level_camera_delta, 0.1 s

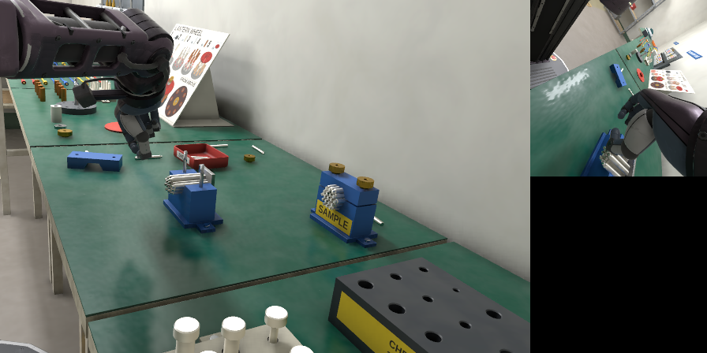R -165 216 667, 23 96 13, -51 0 86, 9, tips 14 24 90, 15 55 92, 6 37 62, -8 34 55, -18 32 50. Base. Camera 312, 4 32 95, 99 -11 0

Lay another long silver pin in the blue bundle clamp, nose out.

R492500499500500500501t500500500i500500500m500500500r500500500l500500499 B500500500
